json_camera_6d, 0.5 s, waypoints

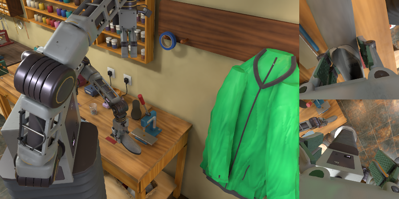R -75 -177 860, -2 82 57, 12 57 -81, 112. L -177 236 1515, -3 82 57, -73 37 -57, 48. Camera 2002, 2 -82 -57
{"right": {"position": [-0.075, -0.177, 0.860], "rotation": [0.992, -0.054, 0.111, 0.122, 0.568, -0.814], "gripper": 0.112}, "left": {"position": [-0.177, 0.236, 1.515], "rotation": [0.683, 0.436, -0.586, -0.730, 0.372, -0.574], "gripper": 0.048}}

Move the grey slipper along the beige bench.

{"right": {"position": [-0.075, -0.177, 0.860], "rotation": [0.992, -0.055, 0.110, 0.122, 0.569, -0.813], "gripper": 0.112}, "left": {"position": [-0.151, 0.274, 1.479], "rotation": [0.858, 0.325, -0.397, -0.511, 0.485, -0.710], "gripper": 0.045}}
